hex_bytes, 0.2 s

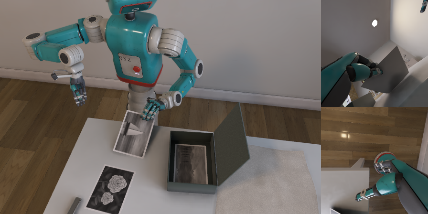R -278 652 679, 33 64 -70, -36 77 53, 63, tips 10 -7 82, 14 68 83, 2 69 83, -8 69 81, -19 68 68. L -56 672 627, -56 31 -76, 17 95 26, 0, tips 10 -27 83, 14 -35 83, 3 -33 84, -8 -28 80, -17 -30 72. Camera 728, 0 71 71, 100 0 0

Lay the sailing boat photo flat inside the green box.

8008008008008008000008008008008008008008008008008008008008008008006A26B08108127FE811FF8800800800800800800800800800800800800800800800
